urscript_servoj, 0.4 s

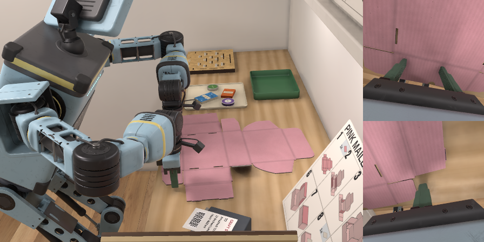R joints 123 50 -102 122 -95 81 -112, 429 -207 25, 0 -1 -100, 9 -100 1, 0. L joints 120 20 -100 111 85 -81 98, 417 32 15, 1 0 -100, 10 -100 0, 83. Torso joints 351. Base. Camera 576 -1161 764, -10 87 -48, 99 7 -8
servoj([2.1494, 0.8647, -1.7808, 2.1313, -1.6509, 1.4084, -1.9606]) # right
rq_move(255) # right
servoj([2.0973, 0.3417, -1.7413, 1.9439, 1.4810, -1.4144, 1.7076]) # left
rq_move(62) # left
set_torso([0.351])
set_base([0.000, 0.000, 0.0000])

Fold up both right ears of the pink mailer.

servoj([2.1171, 0.8413, -1.7919, 2.1215, -1.6869, 1.3887, -1.9318]) # right
servoj([2.0745, 0.3440, -1.7601, 1.9314, 1.4639, -1.3973, 1.6963]) # left
rq_move(69) # left
set_base([0.000, 0.000, -0.0001])
